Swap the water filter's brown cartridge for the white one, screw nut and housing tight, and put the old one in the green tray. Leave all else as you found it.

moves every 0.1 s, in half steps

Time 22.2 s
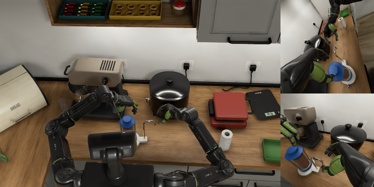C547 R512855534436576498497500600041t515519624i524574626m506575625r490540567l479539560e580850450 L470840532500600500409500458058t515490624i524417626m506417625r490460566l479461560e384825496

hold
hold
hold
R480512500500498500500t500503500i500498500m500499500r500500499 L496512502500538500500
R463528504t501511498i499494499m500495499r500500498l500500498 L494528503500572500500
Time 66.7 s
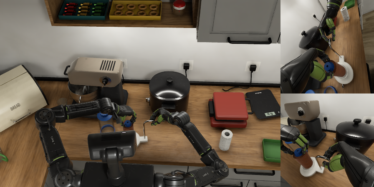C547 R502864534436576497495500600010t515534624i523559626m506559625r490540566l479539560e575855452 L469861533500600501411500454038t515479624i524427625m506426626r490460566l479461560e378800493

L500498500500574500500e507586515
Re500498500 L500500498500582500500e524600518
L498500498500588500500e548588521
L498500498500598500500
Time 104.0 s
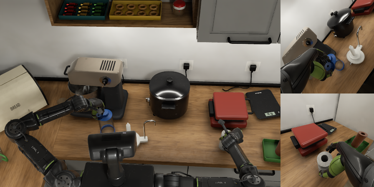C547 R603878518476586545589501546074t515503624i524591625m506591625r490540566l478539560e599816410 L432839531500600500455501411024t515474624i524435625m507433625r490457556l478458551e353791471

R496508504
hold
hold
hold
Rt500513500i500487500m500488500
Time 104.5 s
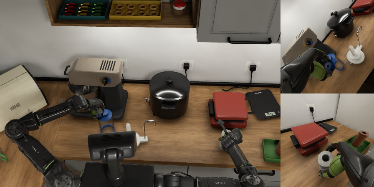C547 R603880518476586545589500546074t515503624i524591625m506591625r490540566l478539560e599818411 L432839531500600500455501411024t515474624i524435625m507433625r490457556l478458551e353791471

hold
Rt500512500i500488500m500488500
Rt500501500i500499500m500499500r500500499l501500499
Rt501515498i499494499m500495498r500500498l501501498
Rt502529494i499488498m500489496r500500497l501500497
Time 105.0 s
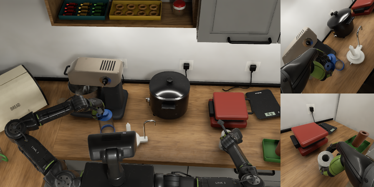C547 R603880518476586545589500546053t515512624i524580625m506581625r490540565l479539559e599818411 L432839531500600500455501411024t515474624i524435625m507433625r490457556l478458551e353791471

Rt503535492i498484498m499485496r500500497l501500497
Ri498483497r500500497
R498488498t503536491i498479497m500481496r500500497l500500497
R498476498r500500497
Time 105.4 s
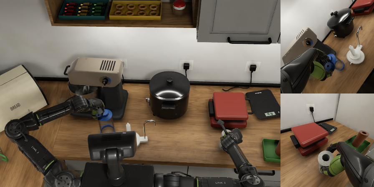C547 R603879518476586545589501546051t515515624i523580625m506580625r490540562l479539556e599818411 L432839531500600500455501411024t515474624i524435625m507433625r490457556l478458551e353791471

R496460498t503536490r500500497l500500498
R490448499i498481496r500501497l500501498
R476440502500492498500t503534491i498482497m499484496
R451438503500482498500t502533492i498483497r500501498l500501498
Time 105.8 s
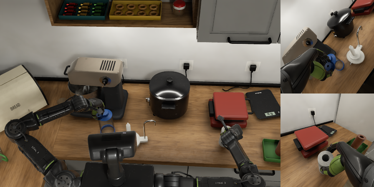C547 R601870519475586545588500548050t515514625i524579626m506580625r490541558l479540553e599814410 L432839531500600500455501411024t515474624i524435625m507433625r490457556l478458551e353791471

R431442505500474500500t502532492m500485496
R421442506502470500500t502531492i499484497r499501498l500501499
R417442508500470500500t502530493m500486496
R415442508500470500500r500501499l500501499
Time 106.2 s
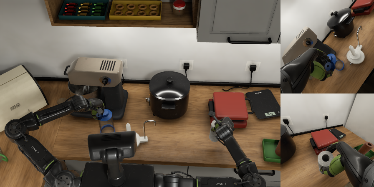C547 R585858520467586539576500565051t515514624i524579625m506580625r490542556l478541551e599814410 L432839531500600500455501411024t515474624i524435625m507433625r490457556l478458551e353791471

R413442508500470502500t503529494i498485498m500486497r500501499
R415442508500470500500
R415442508500470500500m500487497
R415444508500470500500
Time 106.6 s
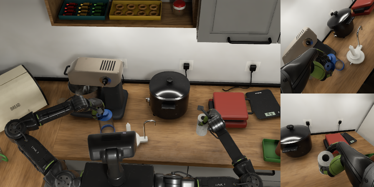C547 R567846522459586531560500580051t515514624i524579626m506580625r490543556l478542551e598823417 L432839531500600500455501411024t515474624i524435625m507433625r490457556l478458551e353791471

R415442508500470500500e488538565
R415444510500470500500e483530575
R413446510500470500500t503530493i498484497m499486496
R409454509500470502500
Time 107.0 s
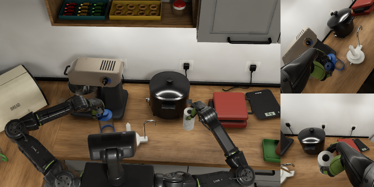C547 R548834524454586521541500591051t515514624i524579626m506580625r490543556l478542551e595830433 L432840531500600500455501411024t515474624i524435625m507433625r490457556l478458551e353792471

R407460509502468502500
R403470509502468500500t502532492i499483497m500485496
R401478510500470500500t502533492
R399488510500470500500
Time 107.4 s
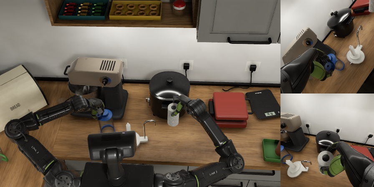C547 R527828527450586510519500598050t515514624i524579625m506579625r490543556l478542551e587833450 L432839531500600500455501411024t515474624i524435625m507433625r490457556l478458551e353791471

R399496510500468500500
R401502510500470502500t502532492
R401506508502472502500
R399508508502472500500
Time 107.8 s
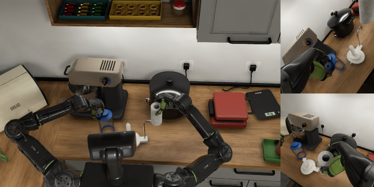C547 R506829529449586498496500600050t515514624i524579625m506579625r490543556l478542551e577834464 L431840531500600500455501411024t515474624i524435625m507433625r490457556l478458551e353791471

R399506510502470500500
R401506510500470500500
R403506509500472500500e429506551
R407506509500472502500
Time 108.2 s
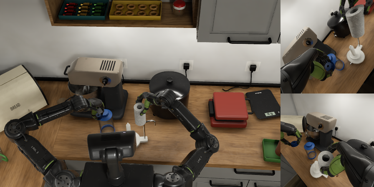C547 R484831531451586487474500597050t515514624i524579625m506579625r490543556l478542551e563835476 L431839531500600501455501411024t515474624i524435625m507433625r490457556l478458551e353791471

R417506508502476502500
R429504505502480500500
R454500502502486500500
R480500500
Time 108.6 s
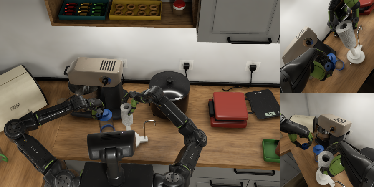C547 R468832533453586479459500591050t515514624i524579625m506579625r490543556l478542551e552834482 L431840531500600500455501411024t515474624i524435625m507433625r490457556l478458551e353791471

hold
hold
hold
hold
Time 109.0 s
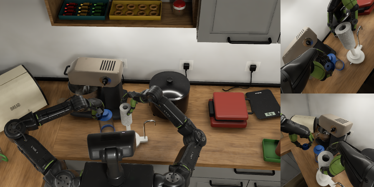C547 R468832533453586479459500591050t515514624i524579625m506579625r490543556l478542551e552835482 L431839531500600500455501411024t515474624i524435625m507433625r490457556l478458551e353791471

Rt502531493m500486497
R504498496
hold
hold
Lt502488497i498508497m500504499
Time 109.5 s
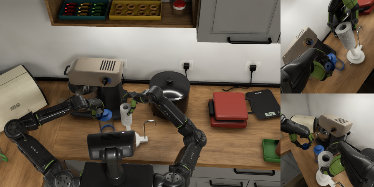C547 R468832533453586479459500591051t515514624i524579625m506580625r490543556l478542551e552835482 L431840531501600500455501411024t515474624i524435625m507433625r490457556l478458551e353791471

hold
R502500498
R504508496500500498500 Lt502486497i499509498m499505499
R507518495 Lt502484496m499506499
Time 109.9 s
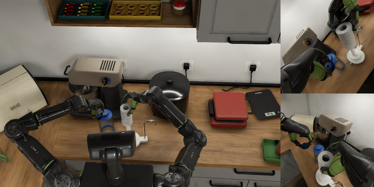C547 R469834533454586479459500591051t515514624i524579625m506580625r490543556l478542551e552835482 L431840531501600500455501411024t515473624i524435625m506433626r490457556l478458551e353791471

R507522495502500498500 Li499510497m500507498
R504524496 Lt501485496m500506498
R502526498500500500500 Lt501487496i498509497m500505498
R500526498 Lt501488497i498508498
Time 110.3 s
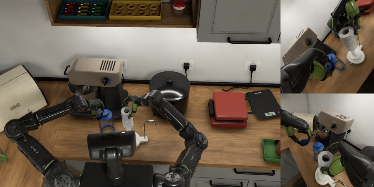C547 R469840533454587480459500591051t515514624i524579625m506580625r490543556l478542551e554838480 L431840531500600500455501411024t515474624i523435625m506434626r490457556l478458551e353791471

R500530498 Li499507498m500504499
R502538498 Lt501486497i499508498
R502550496 Lm500505499
R502562496 Lm500505498
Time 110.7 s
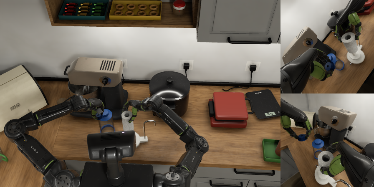C547 R469850533454587480459500591051t515514624i524579625m506580625r490543556l478542551e555843478 L431840531501600500455501411024t515473624i524435625m506433626r490457556l478458551e353791471

R502570498e500542480 Lt501487497
R502572498 Lt501488497i499508498m500504498
R500564498 Lt501489497i499507498m500504499
R502552496t503530493i498484497
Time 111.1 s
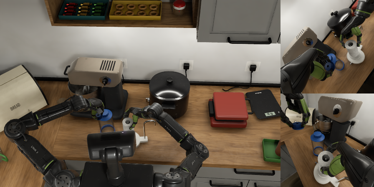C547 R469864533454587480459500591051t514514624i524579625m506580625r490543556l478542551e555851474 L431840531501600500455501411024t515474624i524435625m506433626r490457556l478458551e353791471

R502538496
R502528496
R502516496 Lt501488497i499508498
Rt503531493i498483497
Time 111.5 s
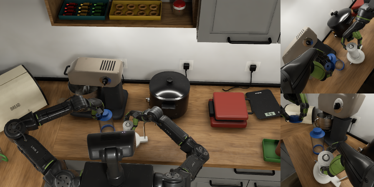C547 R469870533454586480459499591051t515514624i524580625m506580625r490543556l478542551e555854472 L431840531501600500455501411024t515474624i524435625m506433626r490457556l478458551e353791471

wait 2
Rt501516498i499491499m500492499
R502498498t499500500i501500500m500499500
Rt500498500i500502500m500502500
Rt500496500i500504500m500504500
Rt500490500i500510500m500510500r500499502l500499501
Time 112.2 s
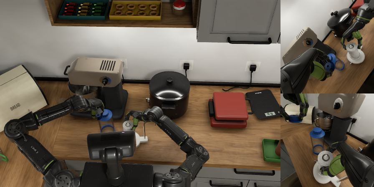C547 R469870533454587480459500591056t516511625i524583625m506582626r490543556l478542551e555854472 L431840531501600500455501411024t515474624i524435625m506433626r490457556l478458551e353791471

Rt499492500r500498506l501498505
Rt499496500i500503500m500503500r500499504l500499504
Rr500499503l501498504
Rt500501500i500498500r500499505l501499504
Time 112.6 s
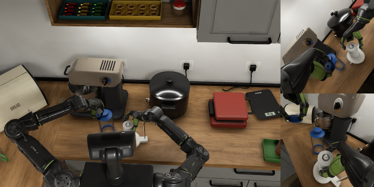C547 R469870533454587480459500591070t515504625i524589626m506589626r490541560l478540555e555854472 L431840531501600500455501411024t515474624i524435625m506433626r490457556l478458551e353791471

Rl501500504
R502496498r500501503
Rr500500502
R508484501r500500501l500500501
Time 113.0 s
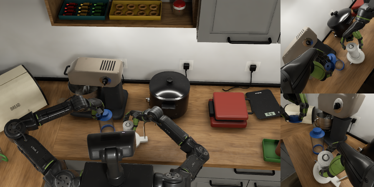C547 R469870533454587480459500591069t515505625i524589626m506589626r490541565l479539559e555854472 L431840531500600500455501411024t515474624i524435625m506433626r490457556l478458551e353791471

R520464504
R537448508500502500500
R553442509500506502500
R574450507497514508500
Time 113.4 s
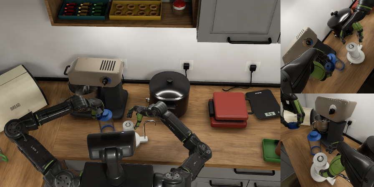C547 R476860535453586481461499592069t515505625i524589626m506589626r490540566l479539560e559849472 L431840531501600500455501411024t515474624i524435625m506433626r490457556l478458551e353791471

R592470501497524512500e554502459
R603486494497530514500
R605492492496530516500
R593498493497530514500
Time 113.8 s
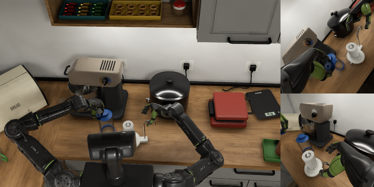C547 R497856535442581490480499598069t515505625i524589626m506589626r490540566l479539560e572850461 L431839531501600500455501411024t515474624i524435625m506433626r490457556l478458551e353791471

R573510495497526512500
R541520496497518510500
R504528496
R482528496500502500500
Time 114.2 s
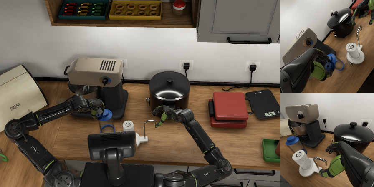C547 R506860535436576497494500600069t515505625i524589626m506589626r490540566l479539560e578852452 L432839531500600501455501411024t515474624i524435625m506433626r490457556l478458551e353791471

R476524498
R482514496
hold
R498500498500500500500
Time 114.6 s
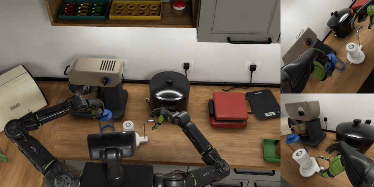C547 R503863534436577497494500600069t515505625i524589626m506589626r490540566l479539560e577854452 L431840531500600500455501411024t515474624i524435625m506433626r490457556l478458551e353791471

hold
R500498498
Rt500511500i500489500m501488500 L506486499500490500500
L516466500500468500500
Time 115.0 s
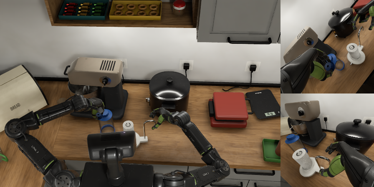C547 R503864535436577497494500600057t515510625i524582626m506582626r490540566l479539560e577854452 L432838531500600500461500408024t515474624i524435625m506433626r490457556l478458551e353791472

Rt500510500i500489500m500488500 L530452499500450502500
Rt500510500i500488500m500487500 L542452498500442502500e571434531
Rt500509500i500488500m500487500 L552458499500438500500
Rt500510500i500487500m500487500 L558468502502436500500
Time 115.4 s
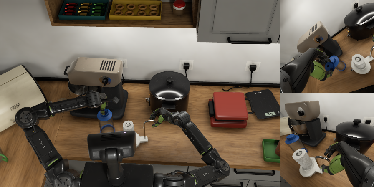C547 R503864534436577497494500600029t515522625i524567626m507566626r490540566l479539560e577853452 L442829531501600500503500400024t515474624i524435625m506433626r490457556l478458551e367778477

Rt500511500i500494500m500493500 L562482502502436502500
Rt500511499i500494499m500495499 L566494502500436500500
Rt500508498i499494499m500494498r500500499l500500499 L566508500500436500500e625476532
Rt500504500i500497500m500499500r500500501l501500500 L562524500500436500500
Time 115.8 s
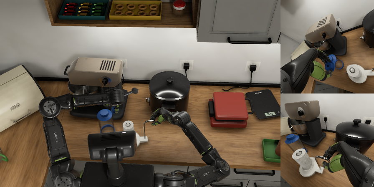C547 R503864535436577497494500600009t515534624i523559625m506557625r490540566l479539559e577853452 L456829532500600500549500413024t515474624i524435625m506433626r490457556l478458551e392771485

Rt501507498i499497499m500496498r500500499l500500499 L552534499502438500500
Rt500500501i500501500m500502500r500500501l500500501 L538542500502438500500
L526546501502438500500
L522552500500438500500e581538518
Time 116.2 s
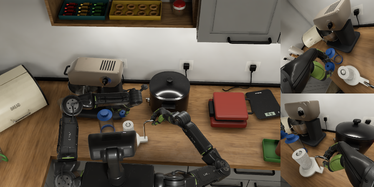C547 R503864534436577497494500600009t515535624i523559625m507559625r490540566l479539560e577853452 L464839532500600500583500444024t515474624i524435625m506433626r490457556l478458551e413775490

L518554498500440500500
L516554498502444500500e556562522
L510542497502460500500e534560521
L502522498500482498500
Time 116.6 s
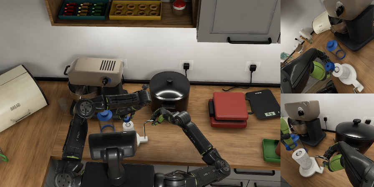C547 R503864535436577497494500600010t515534625i523559625m507559625r490540567l479539560e577854452 L468849532499600501597501476024t515474624i524435625m506433626r490457556l478458551e425786494

Lt501489498m500505498
hold
L496496498500500500500
hold
